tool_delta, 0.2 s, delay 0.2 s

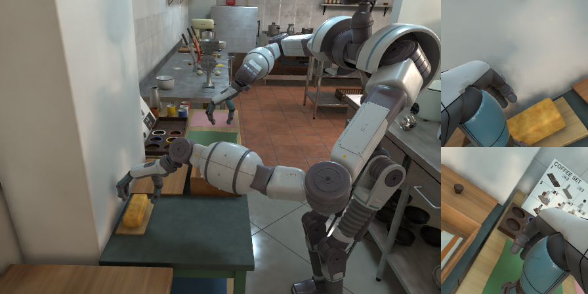R 14 551 1473, 0 100 0, -100 0 1, 52, tips 21 22 153, 30 94 154, 6 94 154. L -268 642 946, -24 97 0, 97 24 3, 75, tips 21 -10 153, 30 -106 155, 6 -106 154. Camera 727, 1 43 90, 100 -2 0

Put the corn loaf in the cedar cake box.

R500500500500500500501t500500500m500499500 L501500534501500501501t500501500i500501500m500500500
